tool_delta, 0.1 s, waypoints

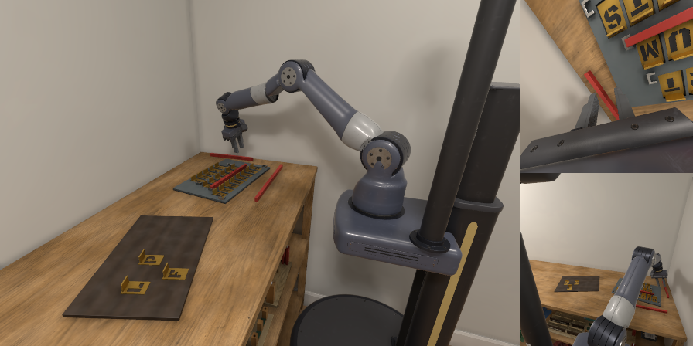R -91 391 1226, 17 93 31, -53 35 -77, 30. Base. Camera 468, 0 39 92, 100 -1 0

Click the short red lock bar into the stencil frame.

R489486511504496482500 B500500500
